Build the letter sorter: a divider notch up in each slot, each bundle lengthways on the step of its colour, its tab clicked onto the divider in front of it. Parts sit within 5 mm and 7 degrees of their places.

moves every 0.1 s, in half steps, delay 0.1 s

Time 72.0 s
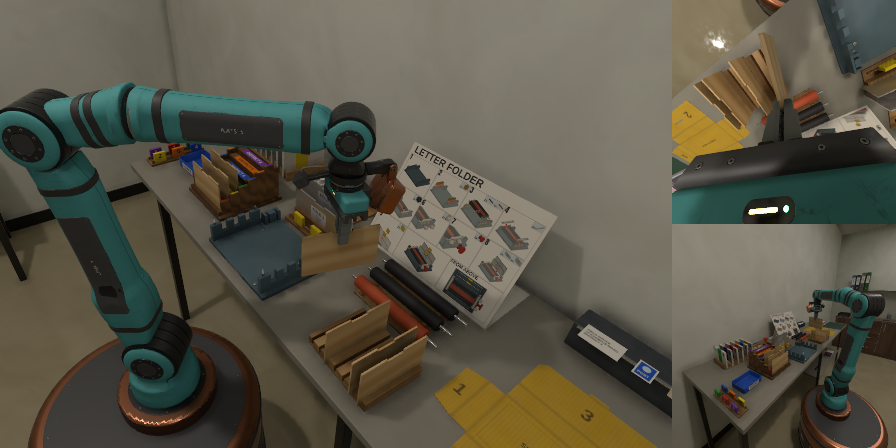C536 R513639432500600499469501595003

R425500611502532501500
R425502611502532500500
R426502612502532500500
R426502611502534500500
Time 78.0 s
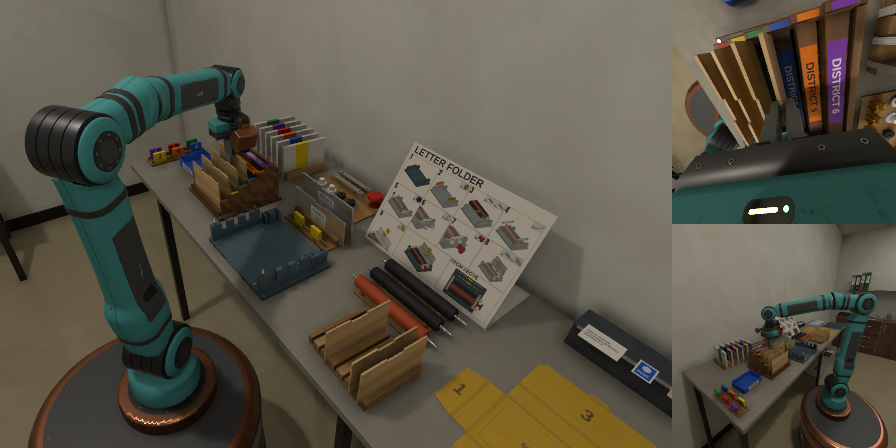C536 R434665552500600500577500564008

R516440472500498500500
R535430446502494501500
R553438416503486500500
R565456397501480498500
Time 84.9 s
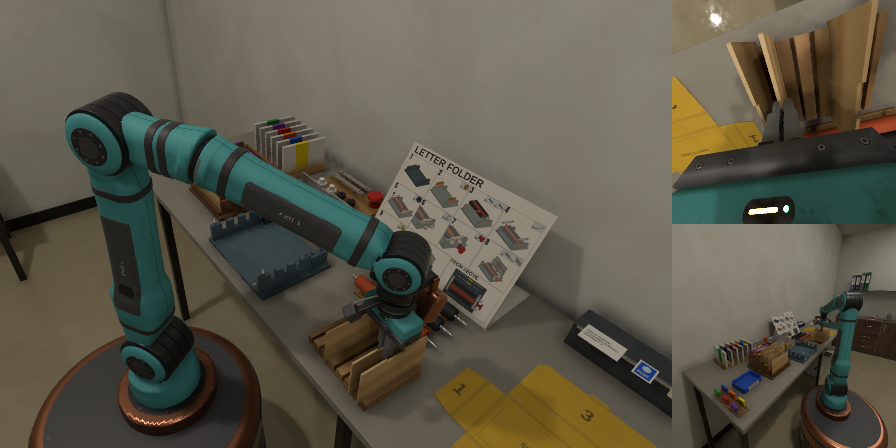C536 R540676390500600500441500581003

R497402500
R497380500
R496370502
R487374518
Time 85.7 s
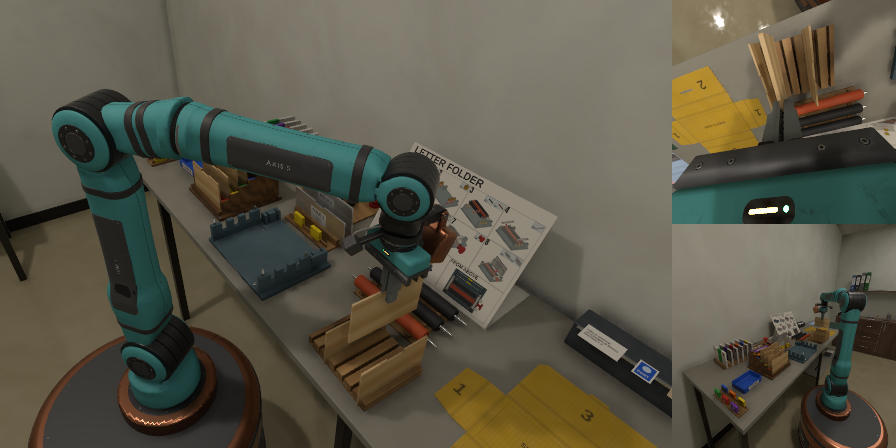C536 R535641398500600500444500583003

R428484615500528500500
R428492618503532499500
R426496617503534499500
R427498618502534501500
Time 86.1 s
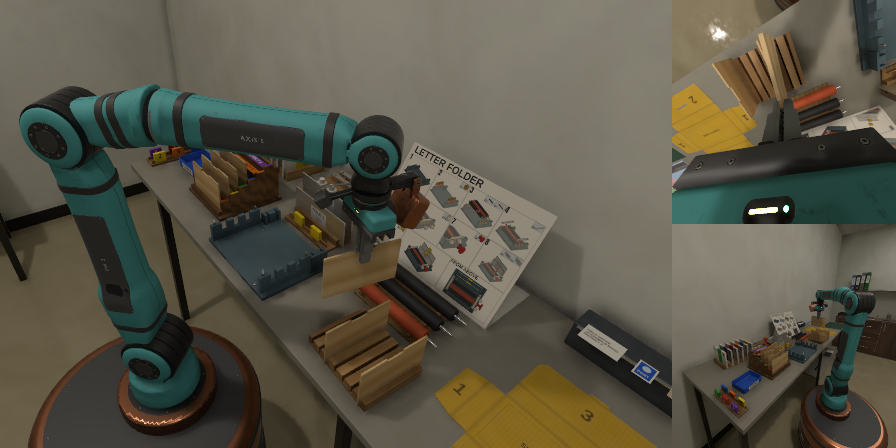C536 R523638419500600499460501592003

R426498617502532501500
R428498617502532501500
R428498616502534501500
R428498618502534500500
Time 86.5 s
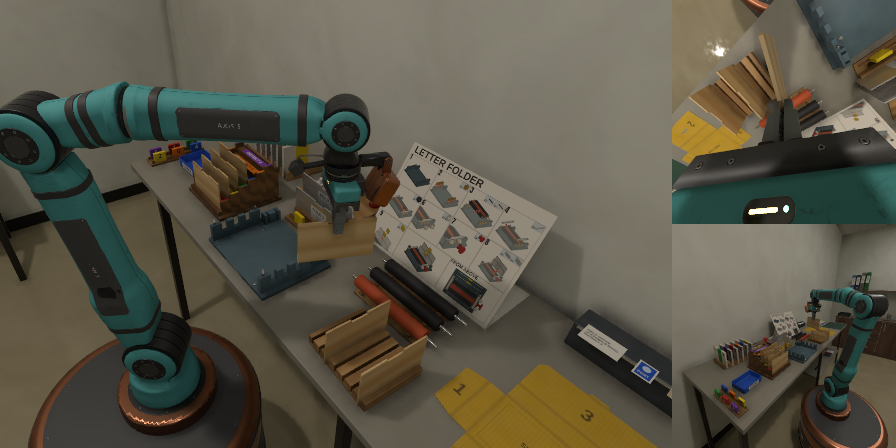C536 R510638439500600499479501598003

R427498619502534500500
R426498617502532500500
R428498617502532500500
R428498618502532500500
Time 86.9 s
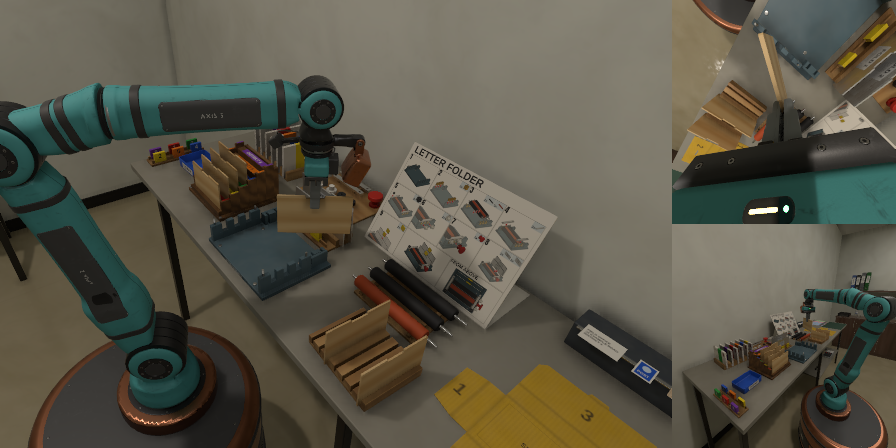C536 R498638460500600499499501600003

R428498617502534500500
R428498617502534500500
R429498617502534500500
R429498618502532502500
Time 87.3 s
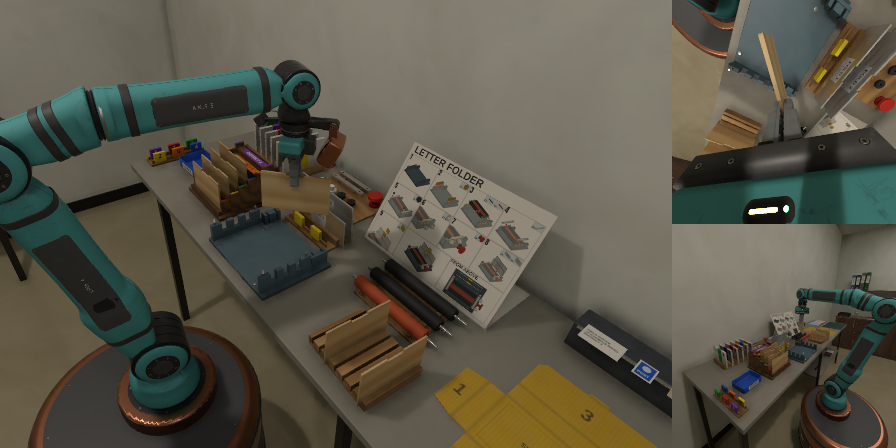C536 R485638481501600499520501598003

R429498619502532502500
R427498618502532501500
R428498619503534501500
R428500618503534501500
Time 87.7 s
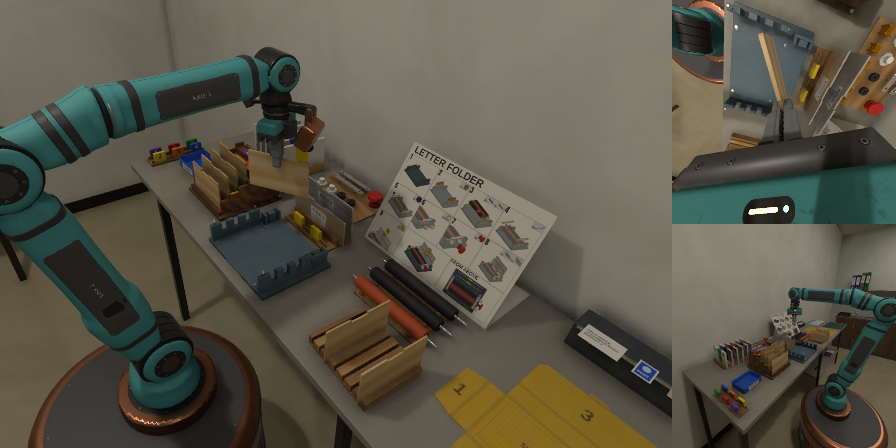C536 R473638502501600499539500592003

R428500618501534502500
R428498618501532502500
R428498619501532502500
R429500618503532501500
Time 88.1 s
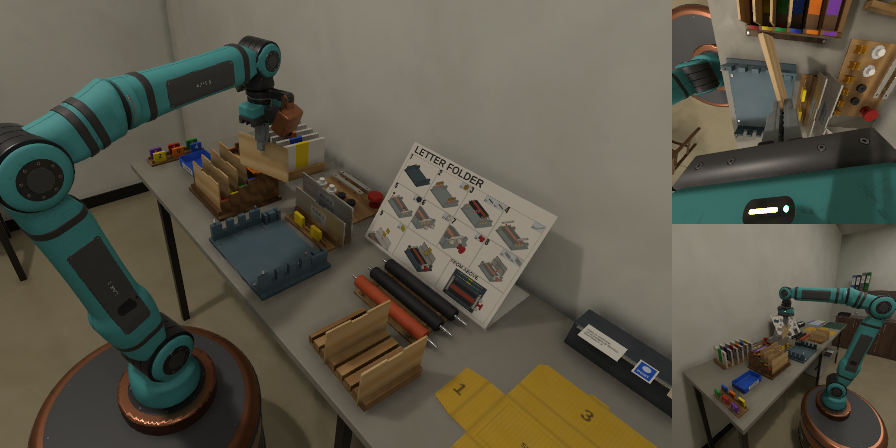C536 R460637523501600499557500582003

R428502619503534500500
R429510619501530502500
R431520615501526501500
R440538599501518501500
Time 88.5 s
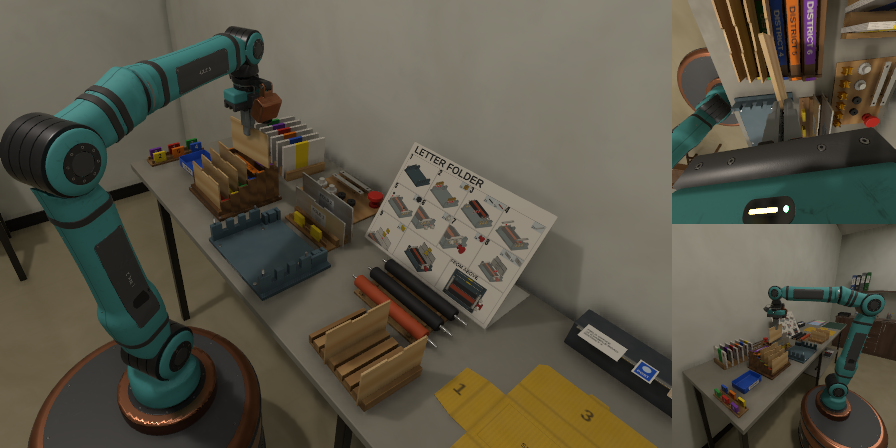C536 R448638543501600499572500570003

R453548576501512501500
R472548547501508501500
R485540524
R496522507
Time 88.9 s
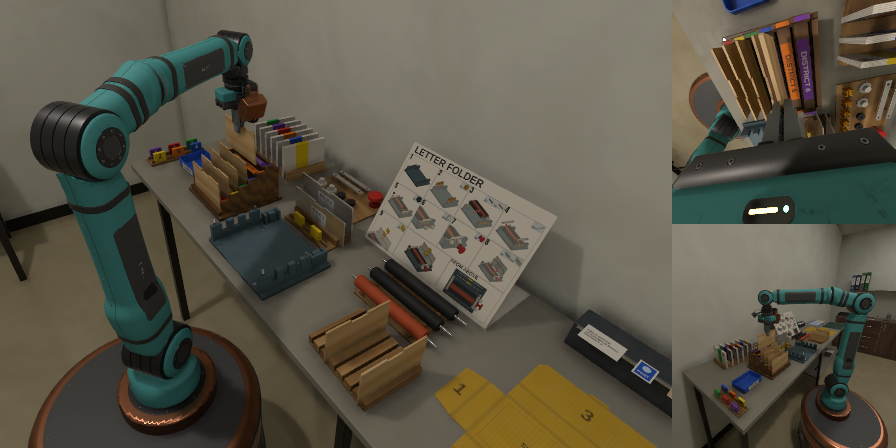C536 R440647556500600500577500564003

hold
hold
hold
R498498499
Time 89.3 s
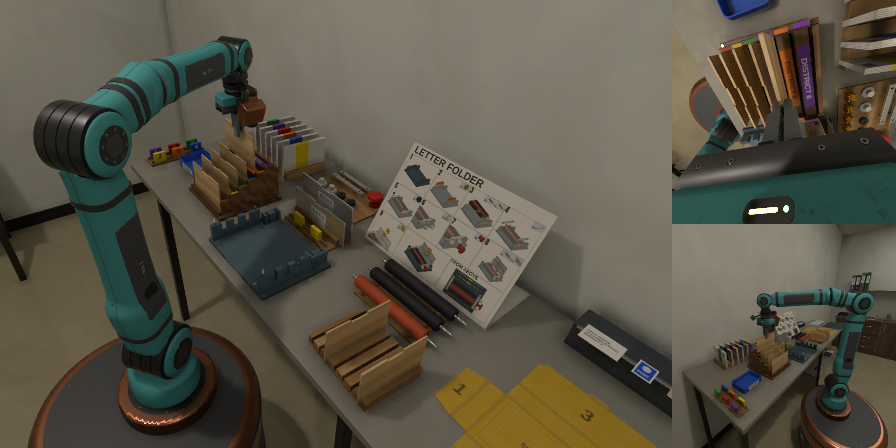C536 R440649557500600500577500564003

hold
hold
R500498497
R501498496
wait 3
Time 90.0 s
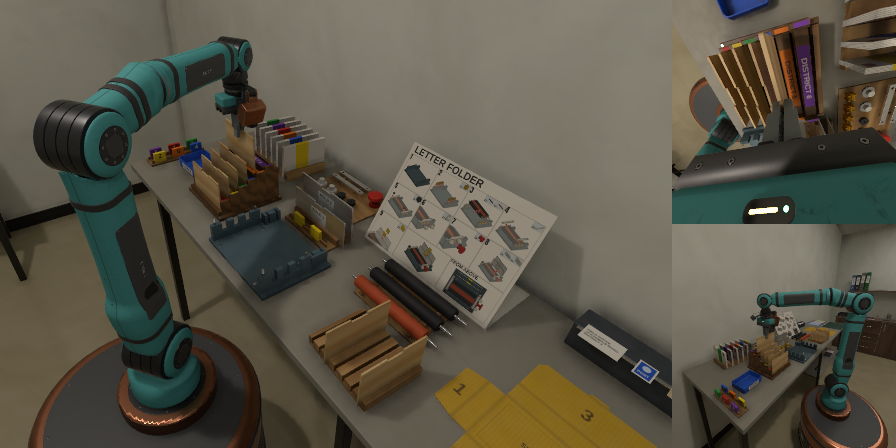C536 R440649557500600500577500564003

R500508497
R500518497
R500528497
R500530497
R500528497
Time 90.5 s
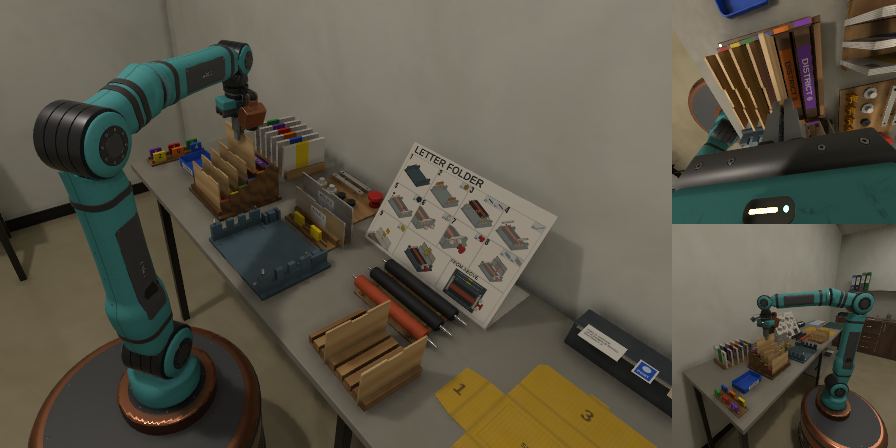C536 R440652557500600500577500564003

R501524498
R500520500
R500520500
R500522497
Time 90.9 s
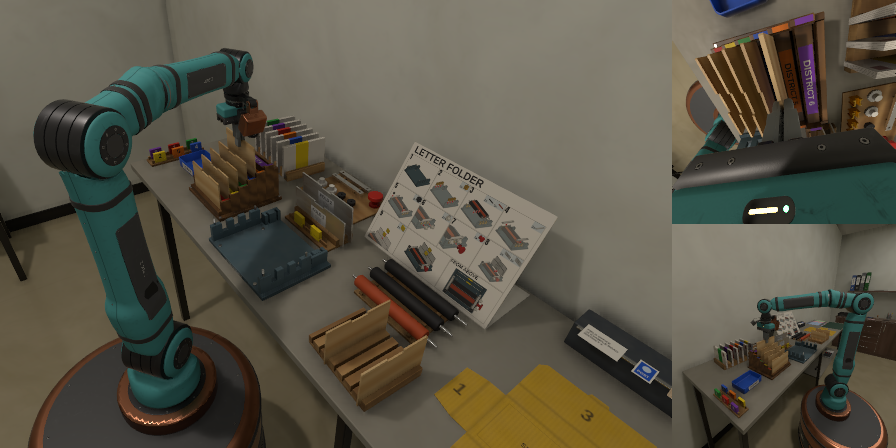C536 R440657557500600500577500564003

R500522497
R500518497
R500514497
R500510497
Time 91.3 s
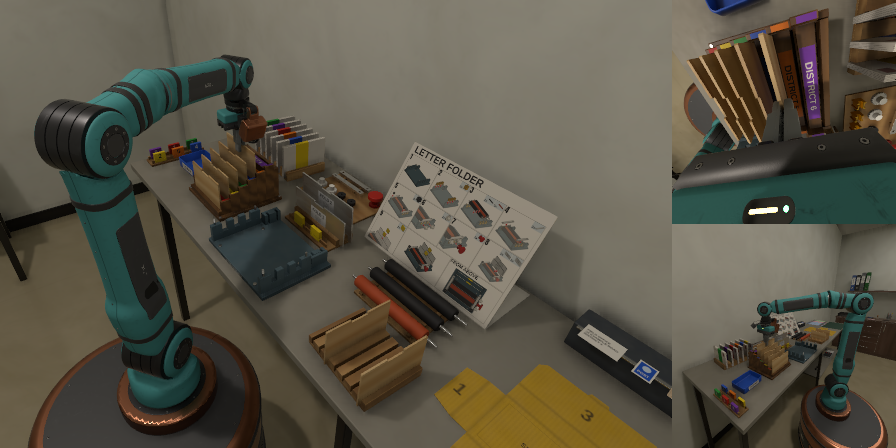C536 R440661557500600500577500564003

R500506497
hold
hold
hold
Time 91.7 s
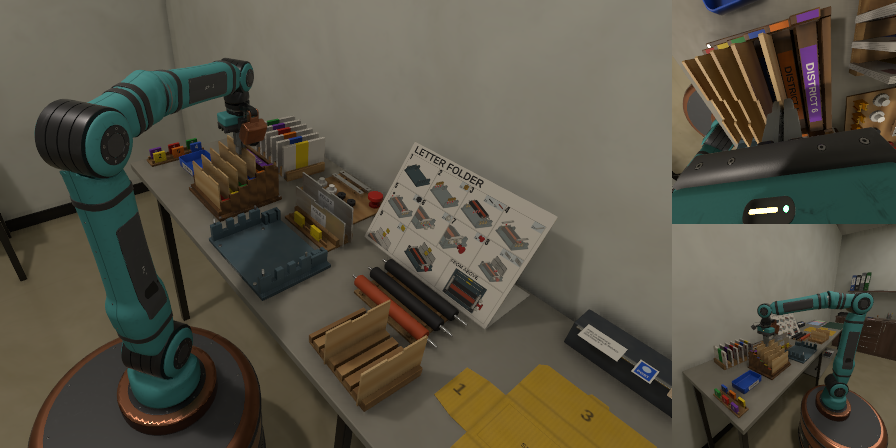C536 R440663557500600500577500564003

R498498499500500500510
R498498499500500500506
hold
R500498497
R500488497
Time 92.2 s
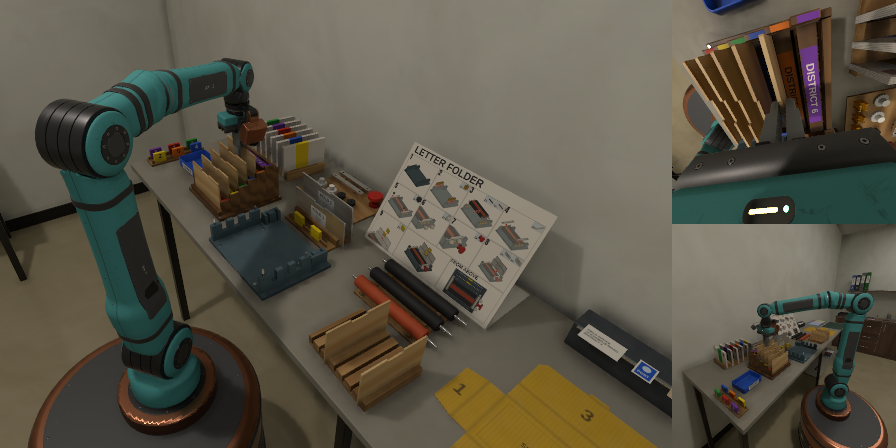C536 R440663557500600500577500564008

R500474497
R506448489500498500500
R513426475
R529420449500494500500
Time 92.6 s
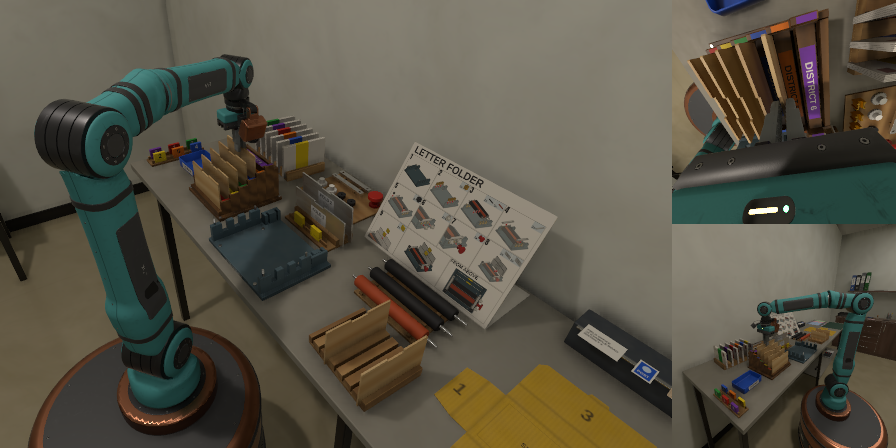C536 R440658556500600500577500564008

R546436421500490500500
R560460399500482500500
R567480386500476500500
R569494383500472500500
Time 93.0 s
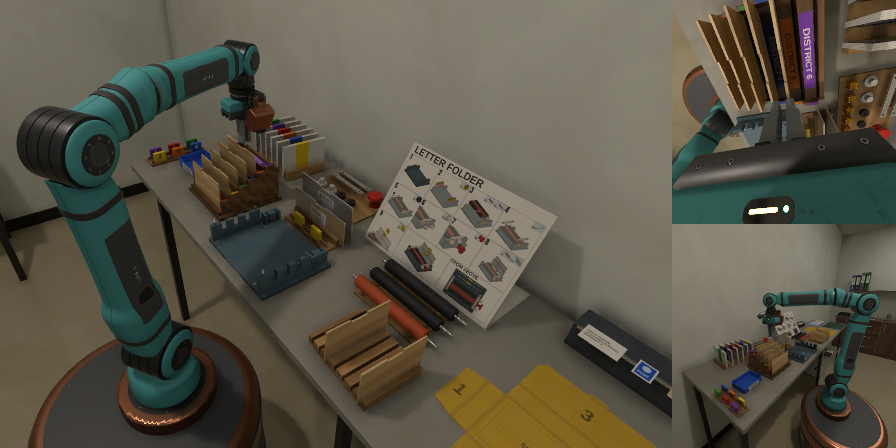C536 R449647543500600500572500570008

R569502382500470500500
R570506383500468497500
R569506382500468497500
R568506383499468498500
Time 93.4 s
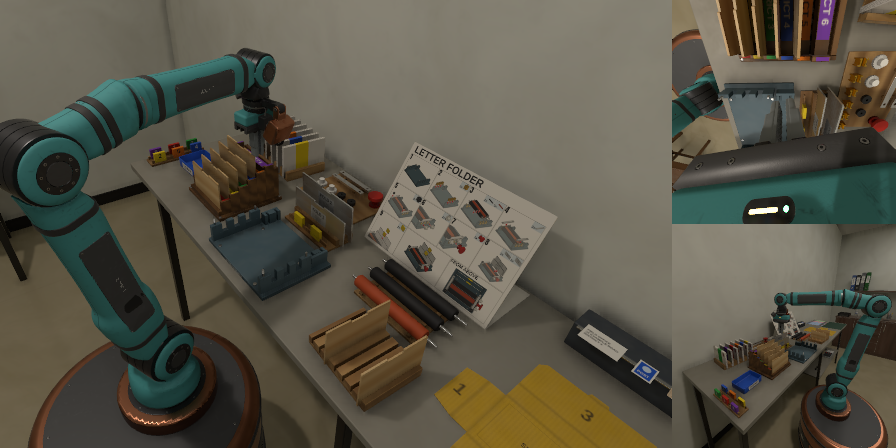C536 R461648522499600501557500582008

R569506383499468498500
R570506384499468498500
R569506382499468498500
R568506382499470498500
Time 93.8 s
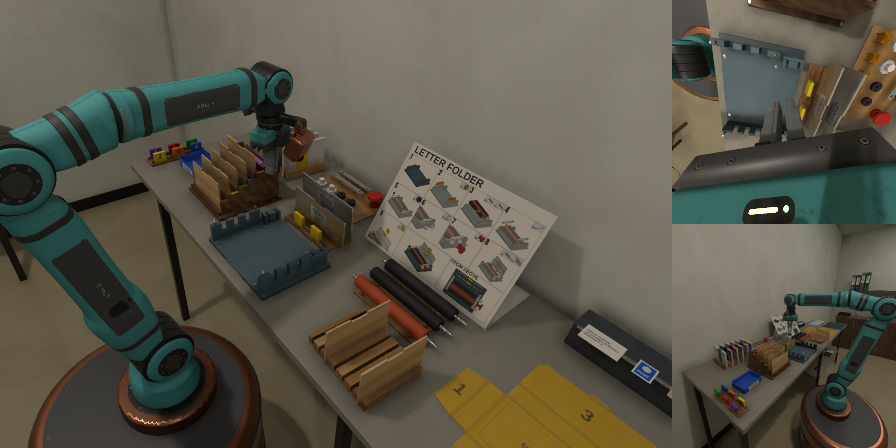C536 R473649502499600501540499592008

R569506383499470498500
R571508383497470497500
R570506382497468497500
R569506381498468499512
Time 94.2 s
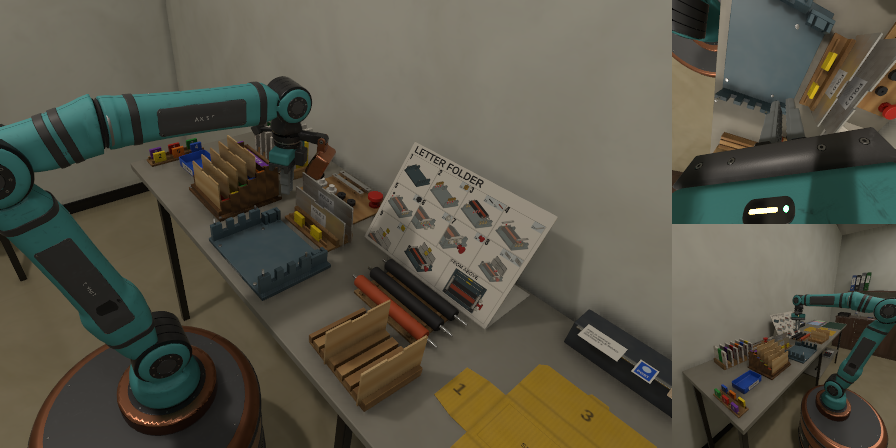C536 R486650481499600501523499597008

R570506382500468498500
R569506382498468498500
R570506382498468498500
R570506382498468498500
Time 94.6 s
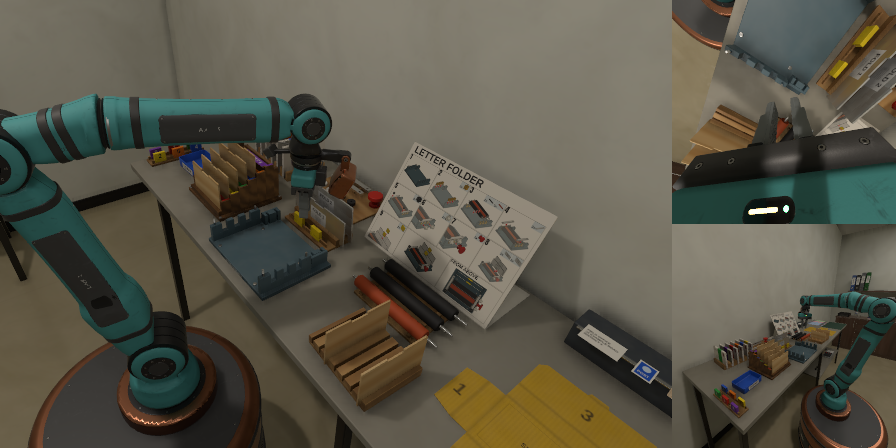C536 R496651463499600501506499600020

R569508382498468498500
R569506383498468498500
R571506382498468500500
R571506383498470500500
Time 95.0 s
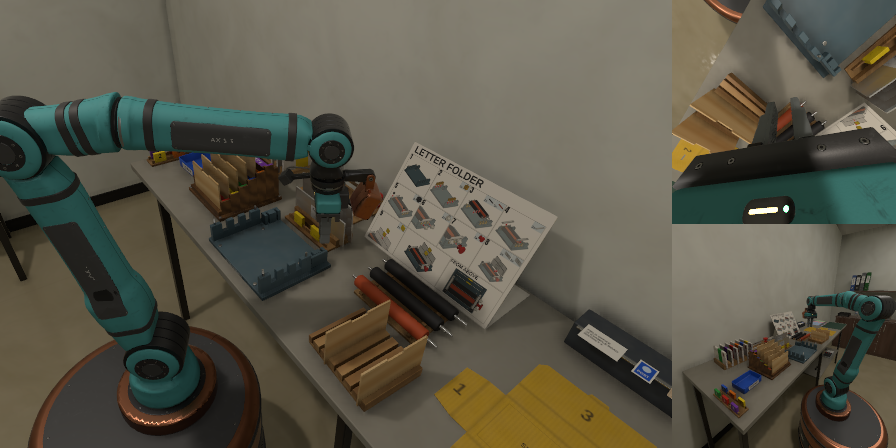C536 R510652441500600501484499599020

R570508381498470500500
R570508381499468498500
R569506383499468498500
R570508382498468499500
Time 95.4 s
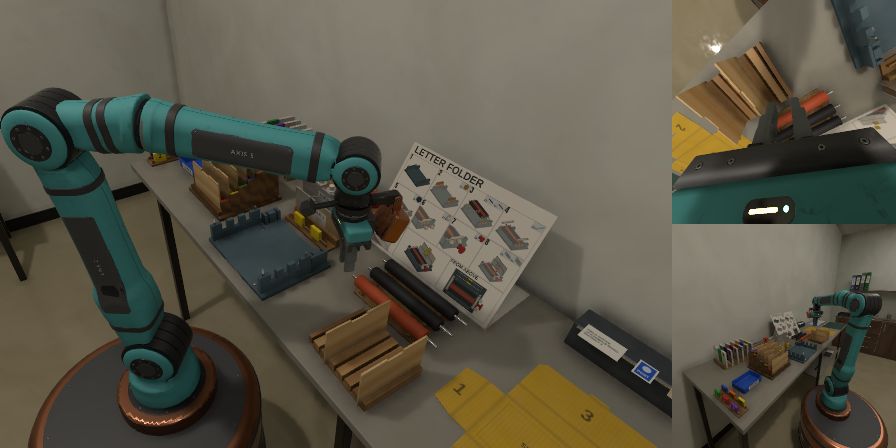C536 R523654420500600501465499594020

R568510383498468499500
R568516384498470499500
R568522386498474499500
R560536396498480499500
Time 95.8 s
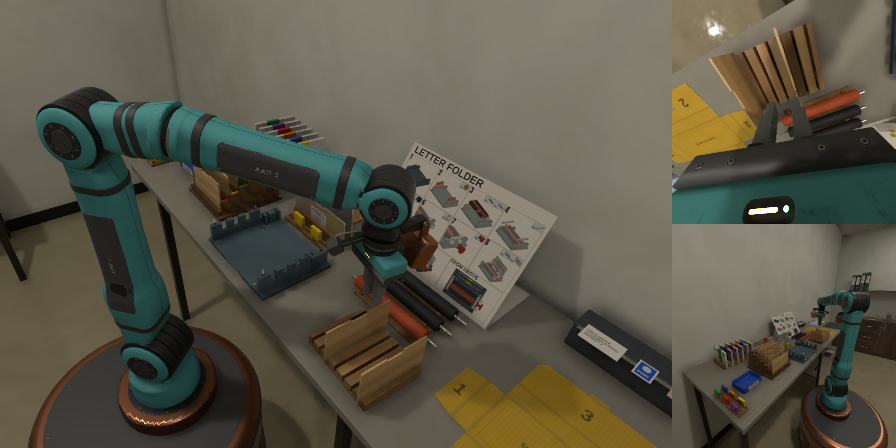C536 R535656400500600501448499586020

R549548415498486499500
R532552442498492499500
R517546468
R507530487
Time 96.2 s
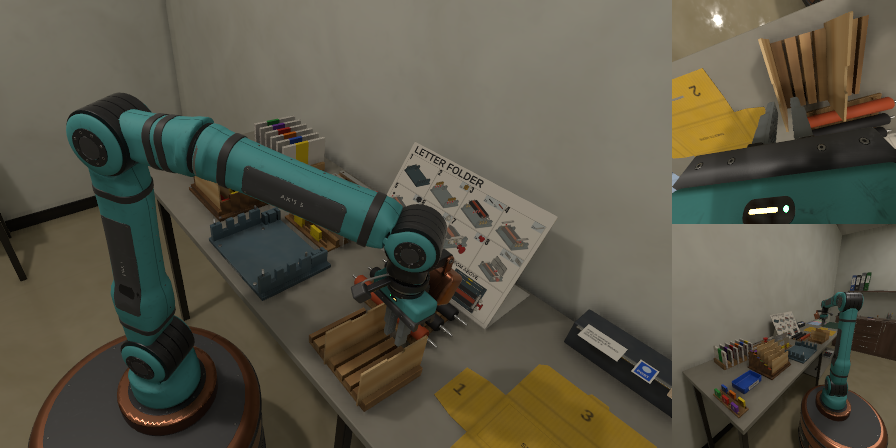C536 R543664385500600501441499581020

hold
hold
hold
hold
hold
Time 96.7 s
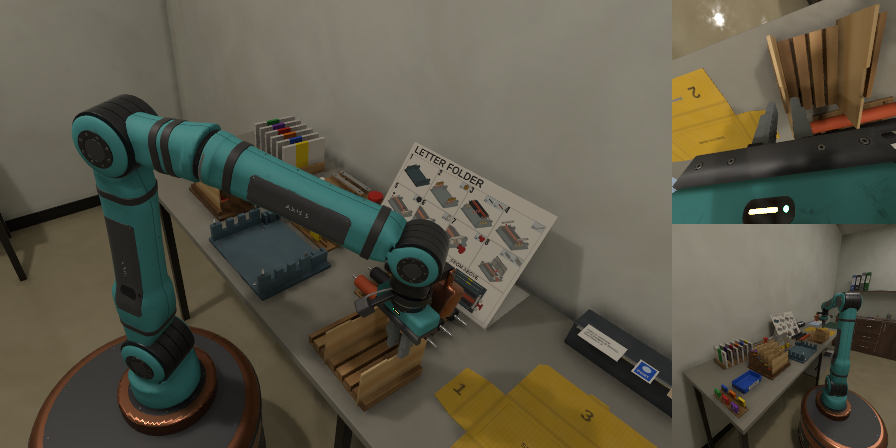C536 R544667385500600500441500581020

R497498500
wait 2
R497506500
R496518502
R496536502
R497548500
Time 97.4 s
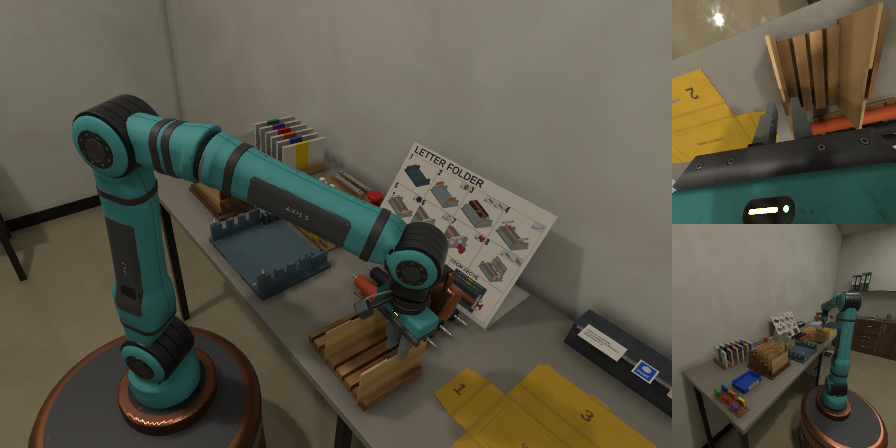C536 R544670385500600500441500581020

R499544502
R497534500
hold
hold
